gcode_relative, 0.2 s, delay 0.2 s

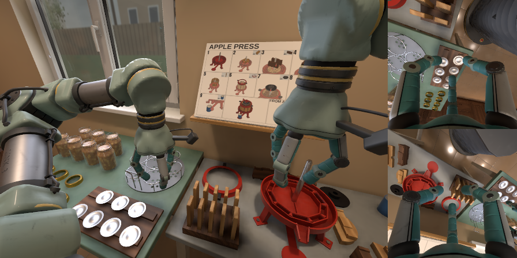R 379 43 367, 0 0 -100, -24 97 0, 41, tips 0 -29 146, 25 14 147, -25 14 147. L 305 318 267, 0 0 -100, -43 -90 0, 48, tips 0 32 147, 27 -16 146, -27 -16 147. Base. Head 36 26. Camera 102 57 560, 73 52 -44, 58 -81 0

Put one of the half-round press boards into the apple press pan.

T1 G91 G1 X0.3 Y0.0 Z-0.1 A0.0 B0.0 C0.0 S41.8
T2 G91 G1 X0.3 Y0.1 Z-0.1 A0.0 B0.0 C0.0 S48.2
M100 (base) 21.3 18.0 1.2
